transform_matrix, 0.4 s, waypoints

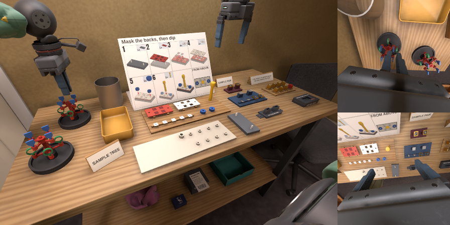R 574 -547 266, 0 0 -100, 0 -100 0, 110. L 721 31 143, 0 0 -100, -96 28 0, 14. Camera 137 -46 391, 71 -39 -58, -48 -88 0
right matrix: 1.000 0.000 -0.002 0.574 0.000 -1.000 0.002 -0.547 -0.002 -0.002 -1.000 0.266; gripper: 0.110
left matrix: -0.278 -0.961 0.003 0.721 -0.961 0.278 -0.002 0.031 0.001 -0.003 -1.000 0.143; gripper: 0.014

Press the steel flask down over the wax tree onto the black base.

right matrix: 1.000 0.000 -0.001 0.574 0.000 -1.000 0.001 -0.547 -0.001 -0.001 -1.000 0.266
left matrix: -0.558 -0.830 0.002 0.730 -0.830 0.558 -0.001 0.015 -0.001 -0.002 -1.000 0.173
